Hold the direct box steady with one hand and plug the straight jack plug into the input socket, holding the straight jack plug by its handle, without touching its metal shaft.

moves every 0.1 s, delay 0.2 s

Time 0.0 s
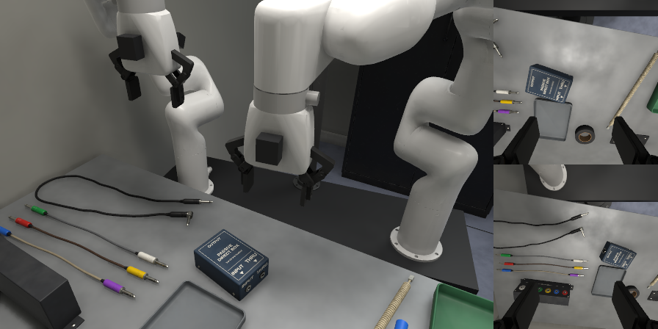C532 R456562405500600500593500463089e424536498 L511587365500600500593500464089e606525414

hold
R496499500500501500500 L497501504500497500500
R490499500500502500500 L493503509500492500490
R479497499500505500500 L485506519500484500500
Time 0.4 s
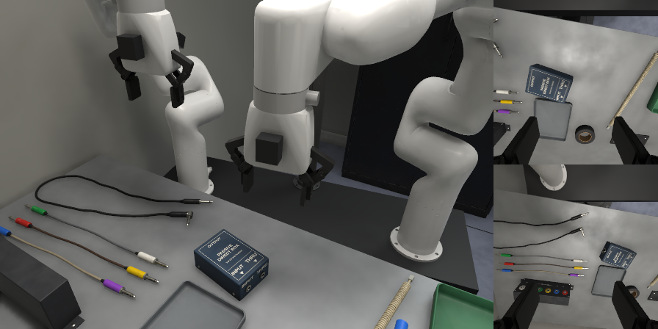C532 R455562405500600500593500463089e424536498 L511587365500600500594500465089e606525414

R467495499500509500500 L477508528500475500488
R455493498500512500500 L469511538500467500500
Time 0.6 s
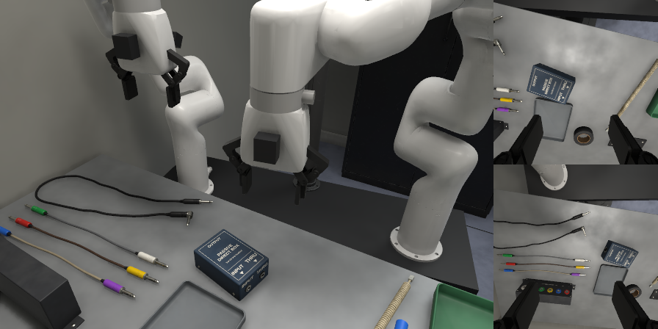C532 R452562405500600500592500460089e424536499 L508588368500600500597500475079e605525414

R446492498500514500500 L464514545500461500489
R441491498500515500500 L462516548500460500500
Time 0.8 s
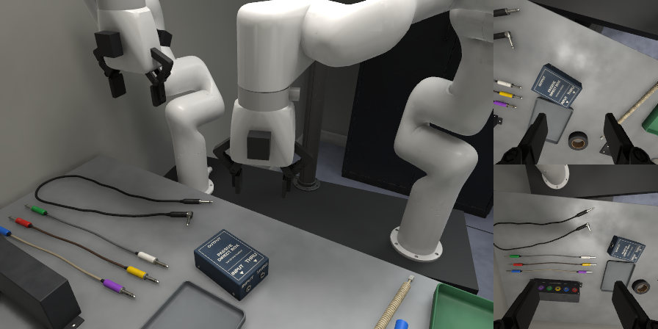C532 R440560404500600500587500451089e424536500 L500591378500600500600500505068e602525413

R440490499500515500500 L461516548500459500490
R439490498500516500500 L461518548500459500500
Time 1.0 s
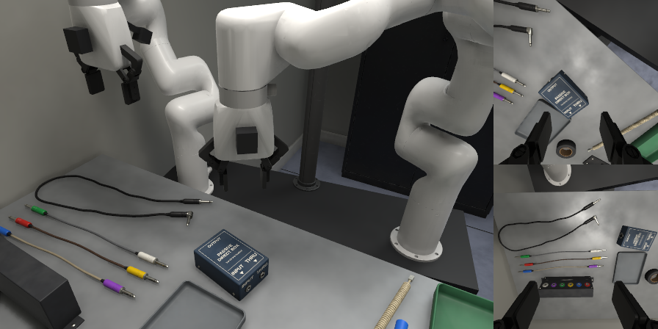C532 R431558404500600500583500444089e425536500 L494593385500600500596500526061e597526412

R441491498500516501500 L463520546500460500491
R445492498500514501500e503494486 L464522546500461501500
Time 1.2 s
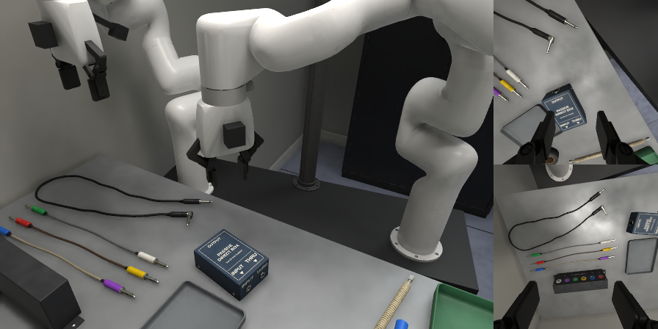C532 R415556403501600500574499432089e427535498 L484598397501600500580499559050e591527410

R451493499500512500500e501495485 L465523544500462501492
R463495499500509500500 L467526540499463501500
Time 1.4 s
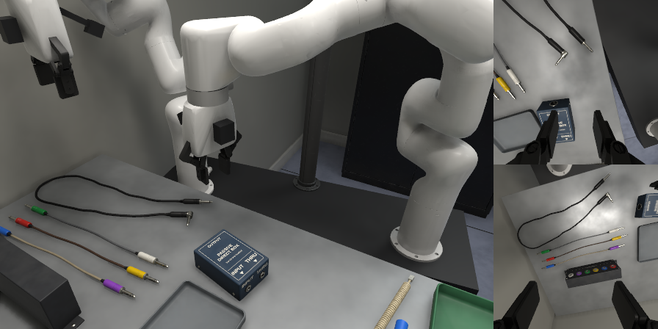C532 R404554403501600500567499426089e428533495 L476603407501600500561499579043e584530410

R476496498500506501500 L470530536499464501497
R487498499500504501500 L476533530500469500500
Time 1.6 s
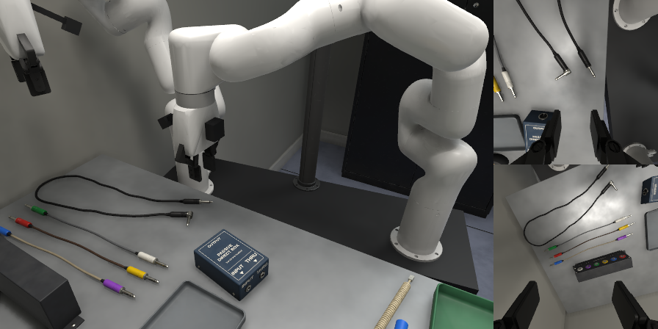C532 R398553402501600500563499422089e428532492 L471606413500600500544500590038e577533410

L483532521500475501500
L490526510500482501500
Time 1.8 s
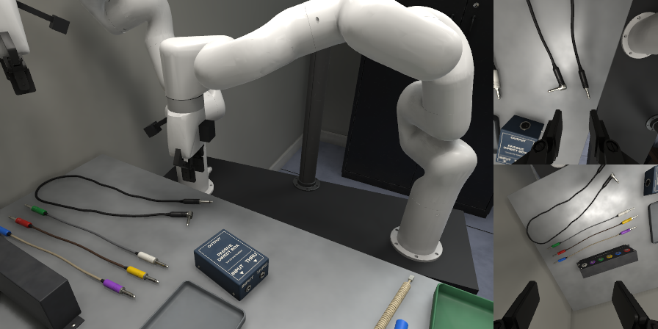C532 R395553402501600500561500420089e429532491 L465613420501600500522500597036e570536410

L496518505500489501500
L498510500500495501500
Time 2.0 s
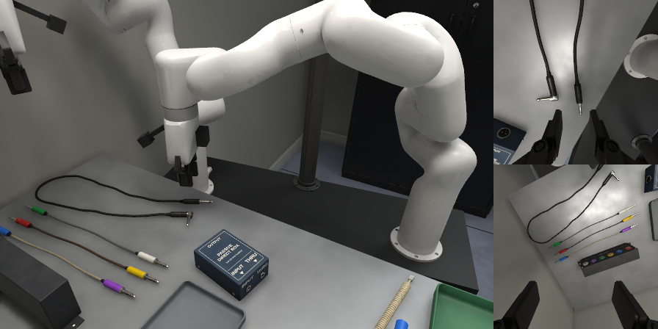C532 R395553402500600500560500420089e429532491 L463620423501600500507500600036e567538411

R500500500
hold
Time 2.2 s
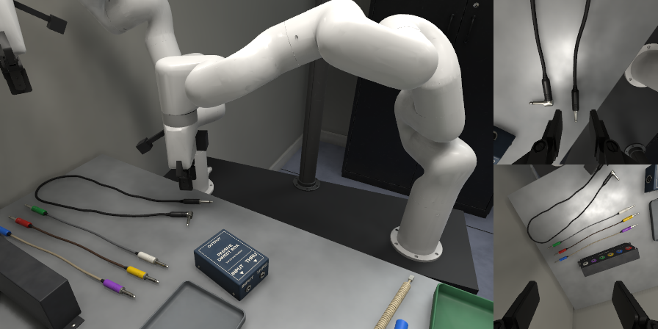C532 R395553402500600500560500420089e429532491 L462622423500600500504500600036e567538411

L501499500500500500500
hold
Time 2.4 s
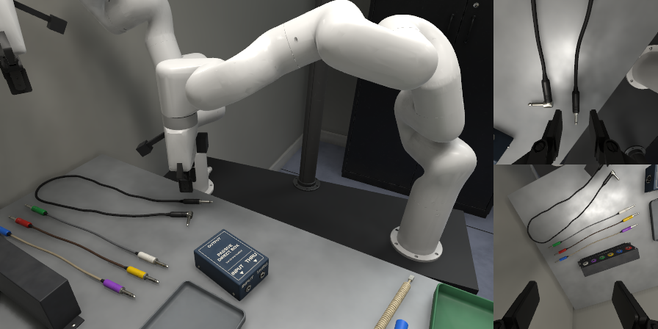C532 R395553402500600500560500420089e429532491 L463622423500600500504500600036e567538411

L501504500
L501509500500499500500
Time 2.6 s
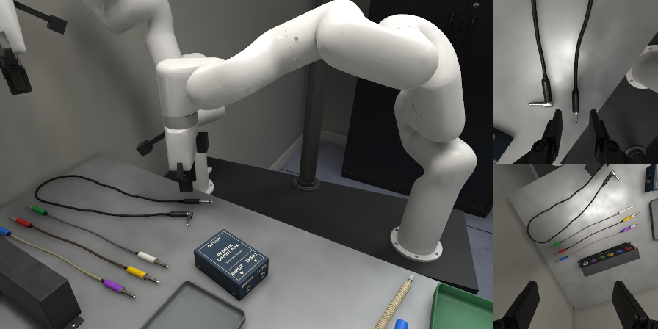C532 R395553402500600500560500420089e429532491 L463622423500600500504500600036e567538411

L502517500
L502523500
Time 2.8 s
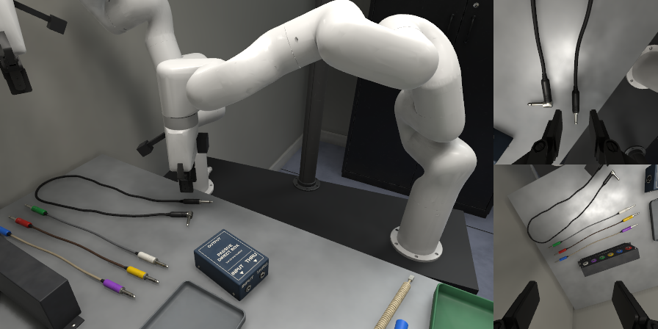C532 R395553402500600500560500420089e429532491 L463624423500600500503500600036e567538411

L501525500
L500522500
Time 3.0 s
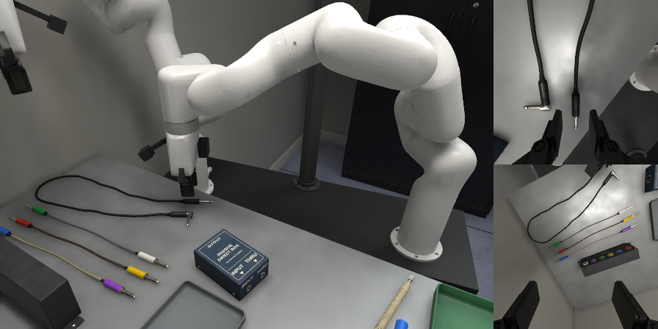C532 R395553402500600500560500420089e429532491 L463629423500600500503500600036e566539411

L500516500
L500510500
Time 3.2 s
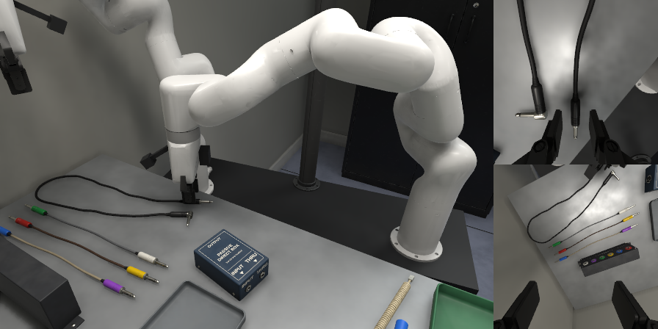C532 R395553402500600500560500420089e429532491 L463633423500600500503500600036e565540411

L500504500
hold
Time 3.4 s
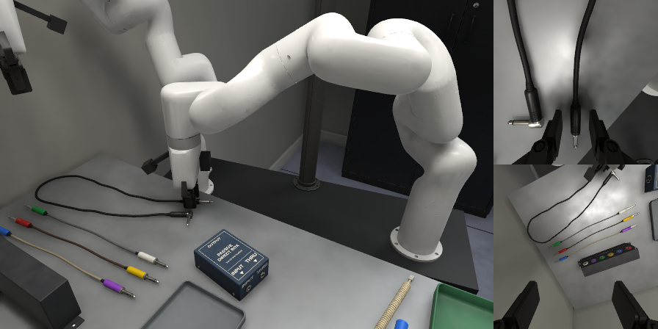C532 R395553402500600500560500420089e429532491 L463635423500600500503500600036e564540411

hold
hold
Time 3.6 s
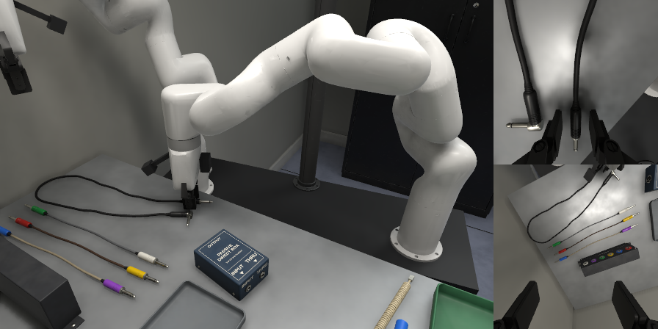C532 R395553402500600500560500420089e429532491 L464635423500600500503500600036e564540411

L499500500500500500464
hold
hold
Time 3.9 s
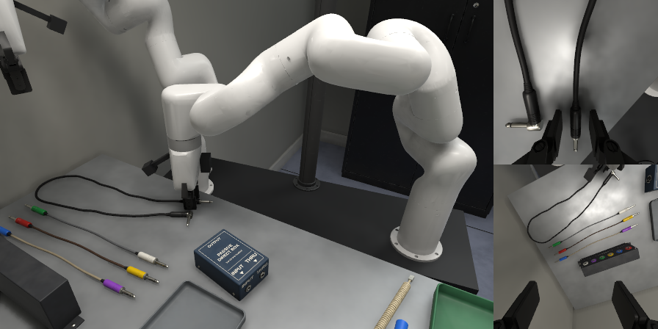C532 R395553402500600500560500420089e429532491 L464635423500600500503500600036e564540411

hold
hold
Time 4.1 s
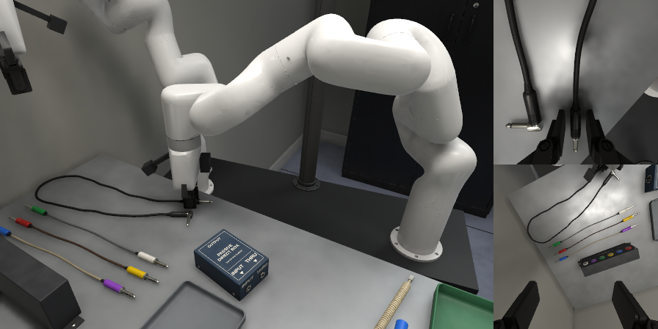C532 R395553402500600500560500420089e429532491 L463635423500600500503500600013e564540411

hold
hold
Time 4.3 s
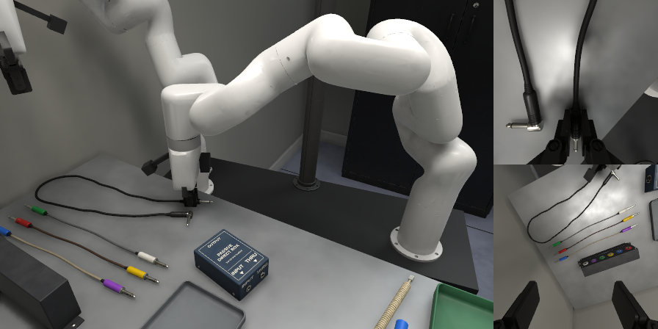C532 R395553402500600500560500420089e429532491 L463635423500600500503500600013e564540411

hold
L501496500
L501490500
L500481500
L499474499
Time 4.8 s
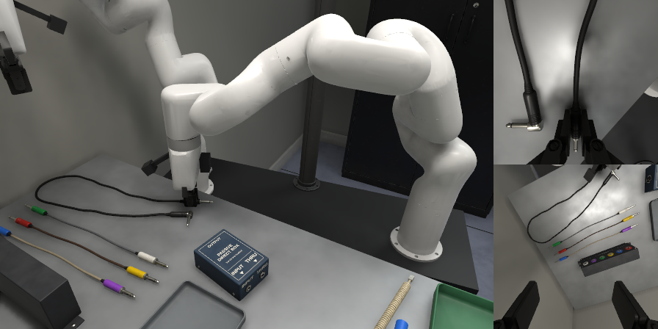C532 R395553402500600500560500420089e429532491 L464634423500600500503500600013e565540411

L498467497500499501500
L498462495
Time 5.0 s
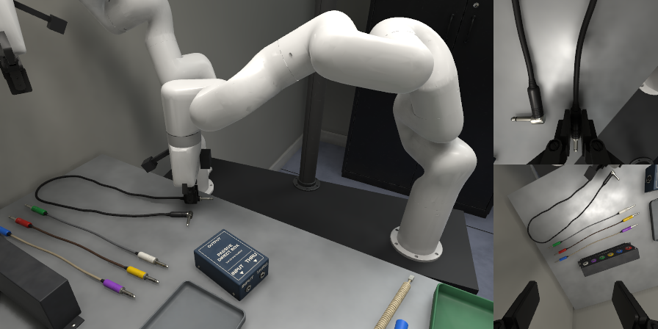C532 R395553402500600500560500420089e429532491 L464629423500600500503500600013e566539411

L498458493500499501500
L498457492500498501500
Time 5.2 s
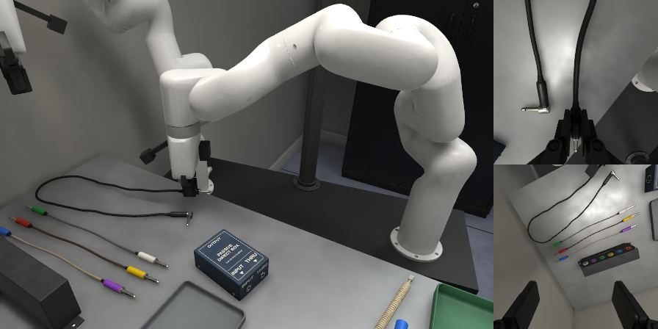C532 R395553402500600500560500420089e429532491 L463621422499600500502500600013e568538411

L498455489501497502500
L498454486501496502500
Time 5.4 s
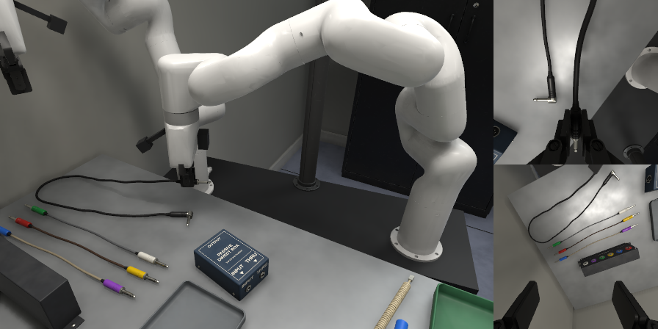C532 R395553402500600500560500420089e429532491 L463612420498600500501500600013e570536411

L498452481500495503500
L498452478500493503500
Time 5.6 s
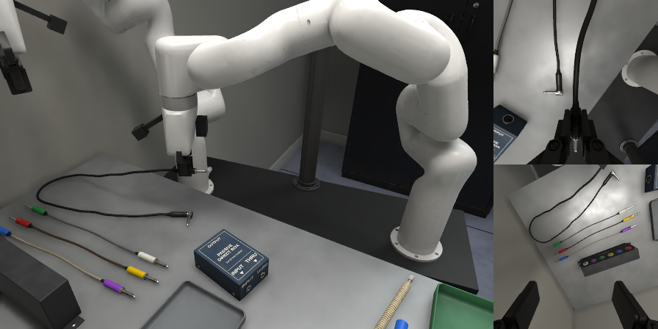C532 R395553402500600500560500420089e429532491 L463605418497600500499500600013e572535411

L499451473499490504500
L500451468499488505500
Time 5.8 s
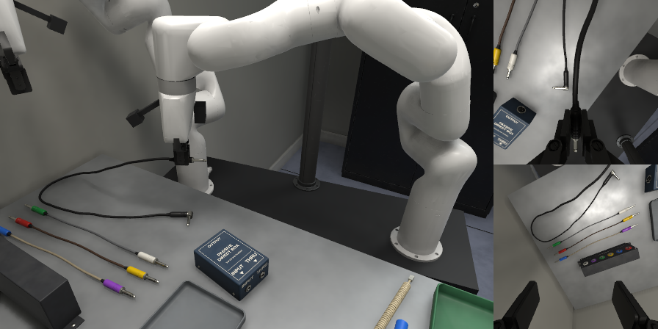C532 R395553402500600500560500420089e429532491 L462593413494600500494500600013e573535410

L502452464499485506500
L505453457499480507500
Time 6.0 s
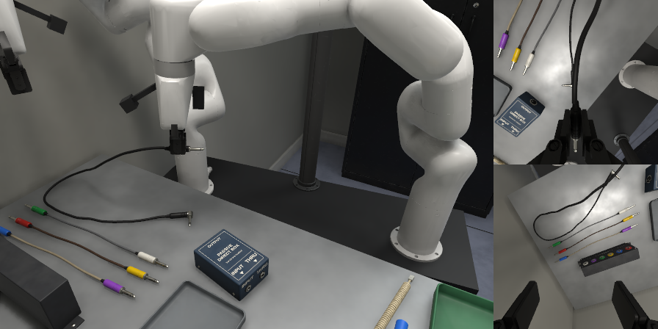C532 R395553402500600500560500420089e429532491 L462583407490600498485500599013e574534409

L510456450498475506500
L515461448498471505500
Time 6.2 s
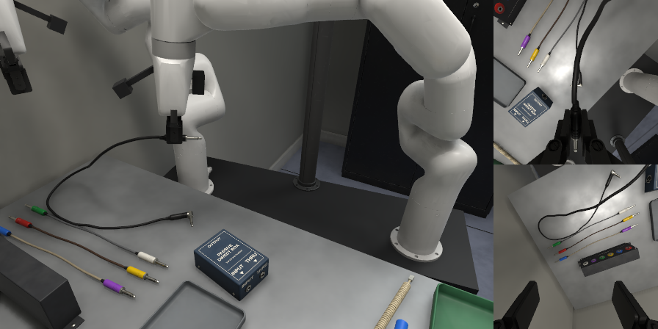C532 R395553402500600500560500420089e429532491 L463575401487599497476500597013e576533409

L519469446498467504500
L523477448498464503500
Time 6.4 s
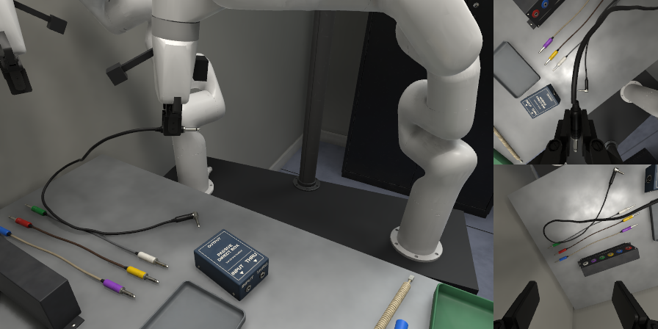C532 R395553402500600500560500420089e429532491 L466565388483598492453500588013e578532408

L526485452499464501500
R501500499 L528492457500464499500
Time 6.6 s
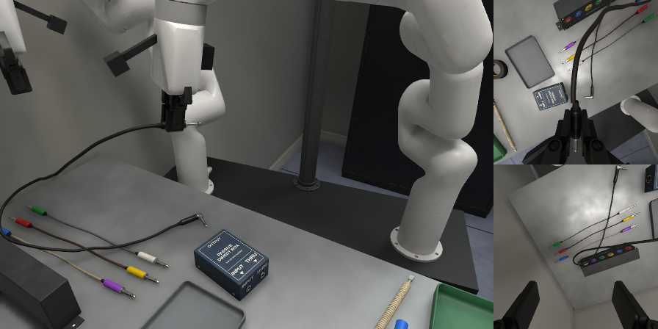C532 R395553402500600500560500420089e429532491 L471560376484598486432499573013e580531407

R507501497499503499500 L531499459501464498500
R516503495498507498500 L532505463502464498500
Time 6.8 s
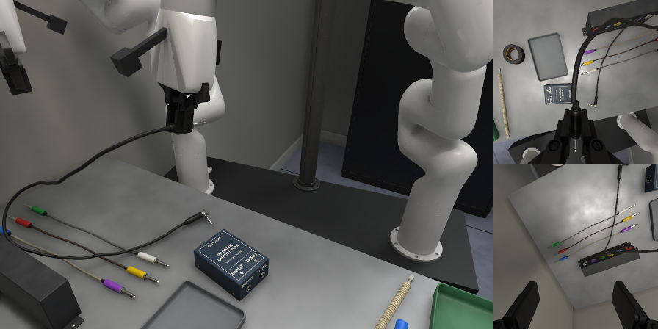C532 R395553402500600500560500420089e429532491 L477558368488598483416499554013e581531406

R530507491497513495500 L533511467503464499500
R542513487495519493500 L533517469505464499500
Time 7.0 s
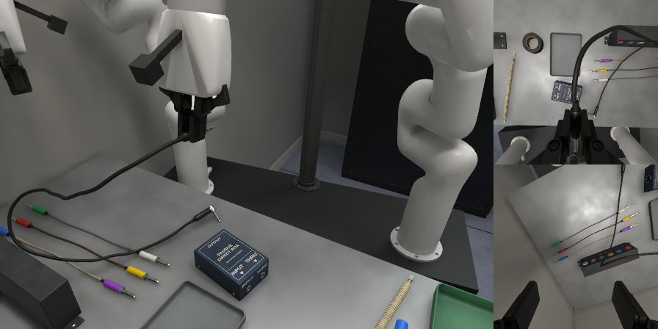C532 R398553401501600499556498418089e429532492 L484558360494598482405500530013e582531405

R553519483494524491500 L535524471506464499500
R558523482494526489500 L535529474506464500500
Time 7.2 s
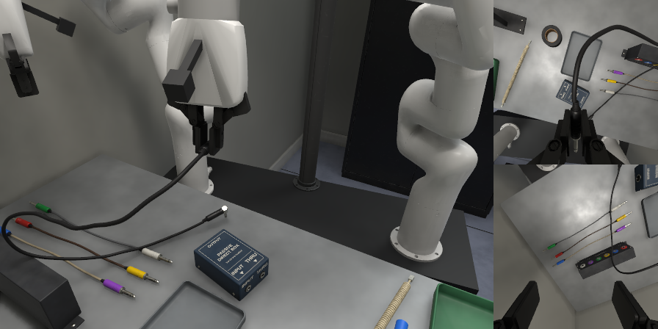C532 R406556399506600495545493411089e430532495 L491562354499599484400499505013e585530404

R560527481495527487500 L534536478506465501500
R559530482496526487500 L532542481506468502500
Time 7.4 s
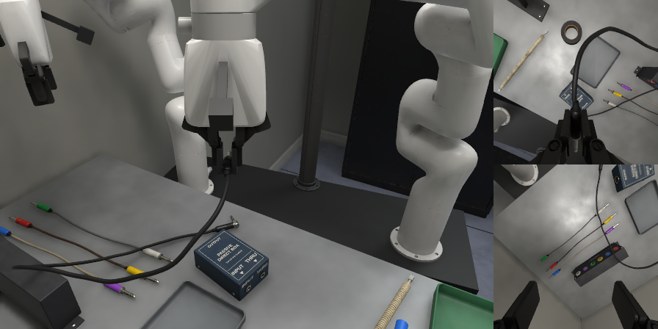C532 R415559396510599491532488406089e431533499 L496566349502599487401500485013e588529404

R556534483497525486500e502507518 L527547486505473502500
R556536483497525486500e501507516 L523547490503477502500
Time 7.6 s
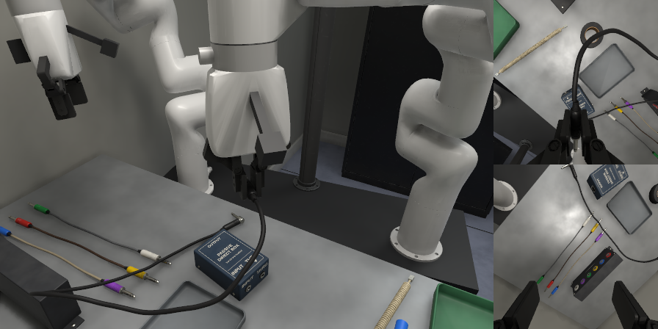C532 R430566391518597485507483402089e432534502 L505576344503600494410500456013e592528405

R552537484497524486500 L517547493502481502500
R552538484498522486500 L514546496502485502500
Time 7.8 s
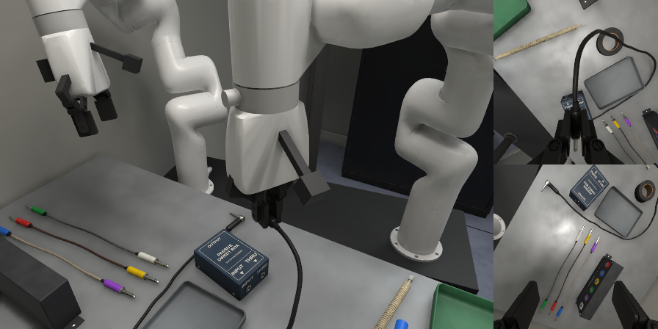C532 R439572389522596481493483402089e433535505 L509583342503600497417501445013e595527405

R548540485499520486500 L509545498502489502500
R546542486499519487500 L506543500501492502500
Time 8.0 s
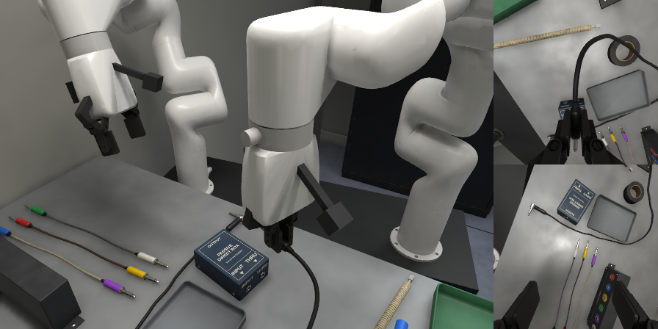C532 R452581385529592475471484406089e434536506 L513596341502600499426501432013e597527406

R543542487499518487500 L504541500500494501500
R541543487500516488500 L502539500500496501500
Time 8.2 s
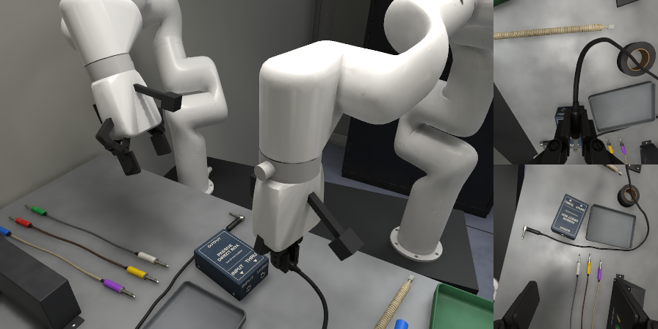C532 R462590382534590471457488411089e435535506 L514605341501600500431501428013e597526406

R536543488500514489500 L500535501500498501500
R532543490499511490500 L499529502500499501500
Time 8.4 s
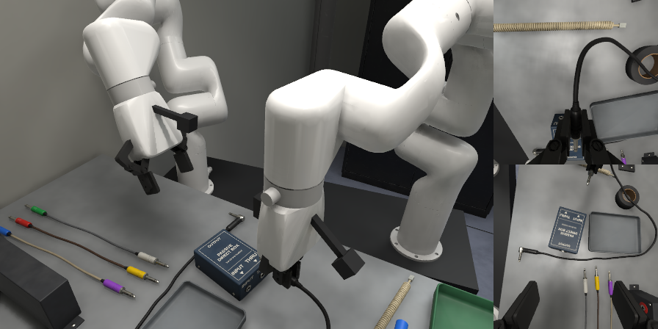C532 R470599379538587468446493416089e435534504 L515613341500600501433501426013e596527405

R525540493499508492500 L499520502
R518534495499506494500 L499514501
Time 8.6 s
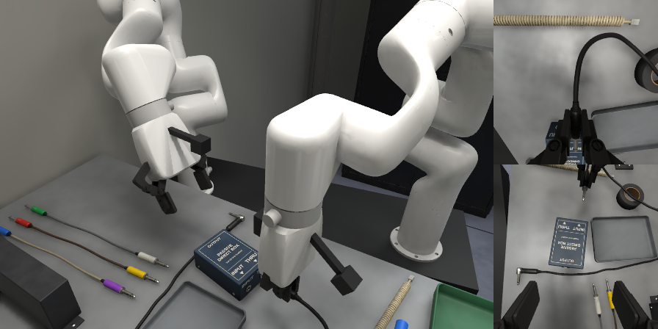C532 R477607377541584465439497421089e436532499 L515619341500600501434500425013e595527404

R511524497 L499506500499500500500
R505517498
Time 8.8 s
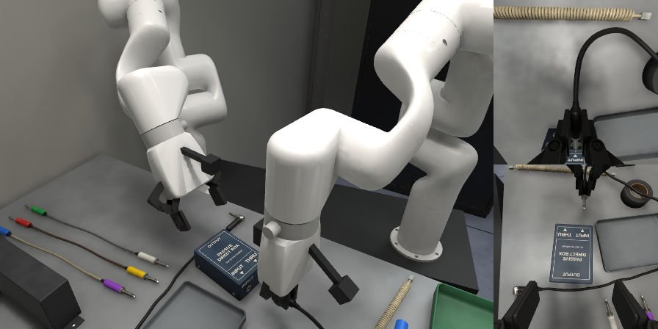C532 R481615376543583463435500424089e436530494 L515622342500600501434500425013e594527404

R502508498498501499500
L500500500
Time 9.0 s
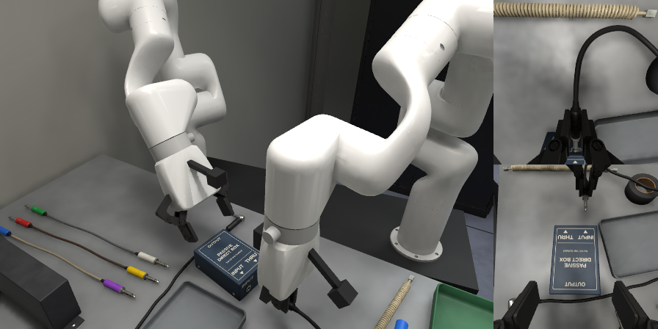C532 R482618376543582463434500425089e436529491 L515623341500600500434500425013e594527404

hold
hold
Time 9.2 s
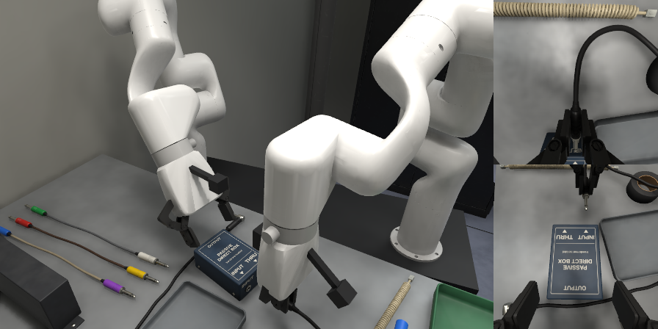C532 R483619376544581462434500425089e435530491 L514623342500600500434500425013e594527404

R501504500 L500502500
R501510500 L500505500
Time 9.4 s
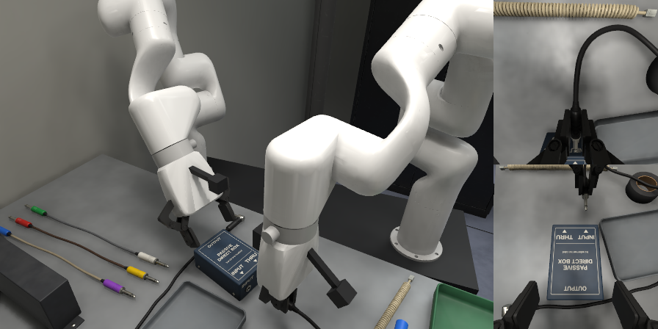C532 R483619376544581461434500425089e435530491 L515623342500600500434500425013e594527404

R500517501 L500510500
R500519500 L499513501
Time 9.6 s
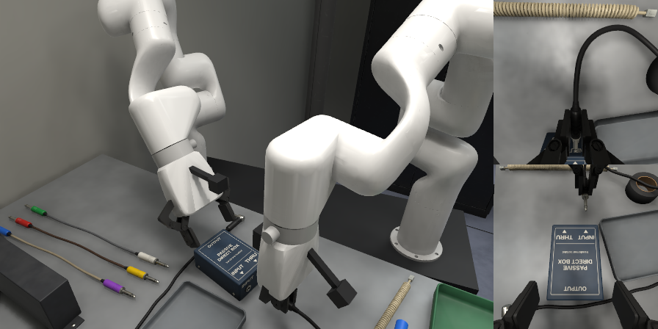C532 R483620376544581461434500425089e435529489 L514623342500600500434500425013e594527404

R500519501 L498515502
R500515500 L496513503
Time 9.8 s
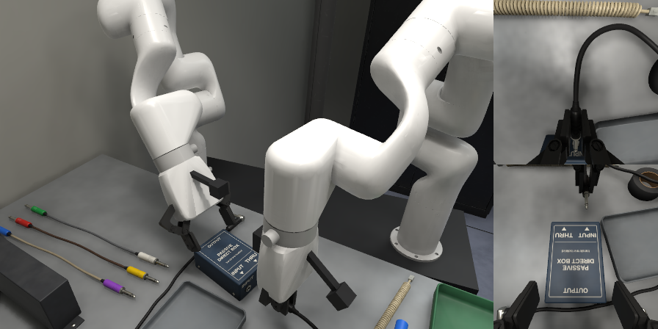C532 R483625376544581462434500425089e435529486 L514626342500600500434500425013e593528403

R500510500500500500500 L495510504
R500506500 L495507504
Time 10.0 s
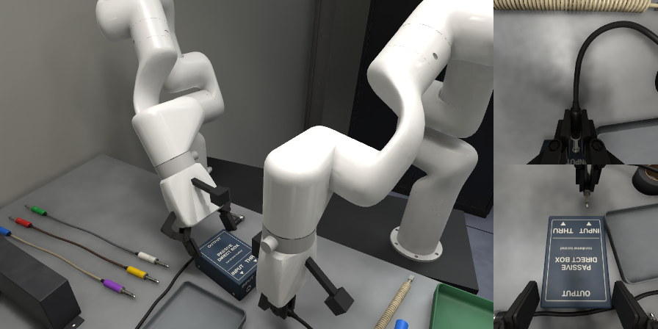C532 R483627376544581462434500425089e435528484 L514629342500600500434500425013e592528403

L497505503
hold
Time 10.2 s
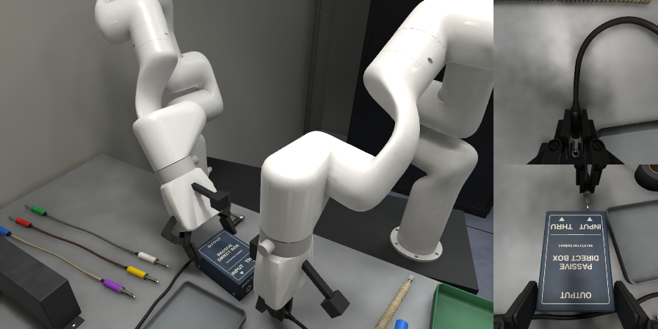C532 R483629376544581462434500425089e435528482 L513631343500600500434500425013e591528402

hold
L500500500
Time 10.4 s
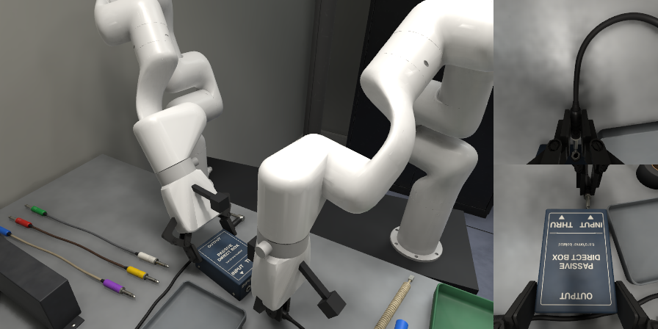C532 R483630376544581462434500425089e435528482 L512632343500600500434500425013e590528402

R500500499500500500483
hold
